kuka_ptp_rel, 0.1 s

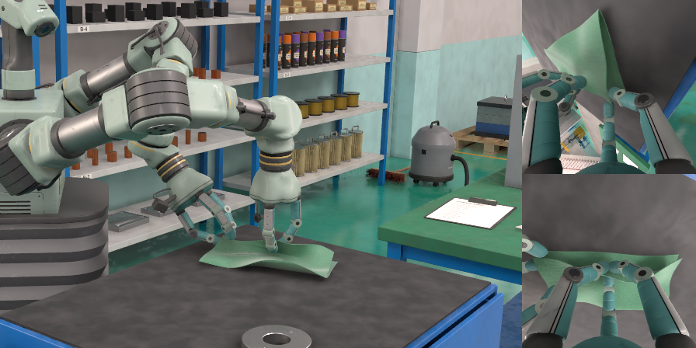R joints -54 136 51 99 -89 83 -104, 508 -271 1134, 4 9 -100, 55 -83 -5, 2, tips 0 -8 147, 7 4 146, -10 5 147. L joints 125 -16 -112 110 -133 65 -70, 417 -216 1129, 56 -34 -75, -77 12 -63, 34, tips 0 8 147, 39 -23 147, -19 -11 147. Torso joints 458. Camera 210 -1797 1637, 17 96 -23, 99 -17 3

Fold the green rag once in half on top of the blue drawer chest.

R: GRIP(0.0)
L: GRIP(39.6)
L: SET_middle({middle_x -3.1, middle_y -1.3, middle_z 0.7})
